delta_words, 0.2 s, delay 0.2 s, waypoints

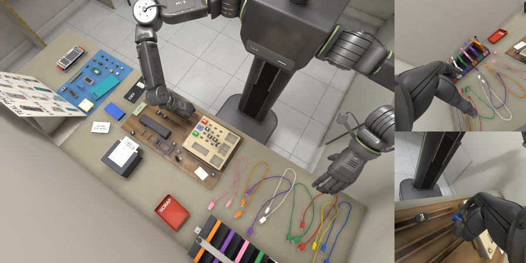R -74 854 416, 0 100 -1, 100 0 1, 5, tips 15 25 90, 15 49 92, 6 37 55, -8 34 50, -18 34 44. L 346 609 106, 0 100 0, 58 0 81, 81, tips 13 10 103, 18 -89 104, 3 -90 105, -11 -90 102, -24 -88 86. Base. Camera 1738, -3 93 36, 100 3 0

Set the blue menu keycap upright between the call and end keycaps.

R right 33 up 6 near 31 tipaway 1 ccw 28 close 5t501504498i501497498m500501499r500500500l500500500 L right 1 near 1 B499499500
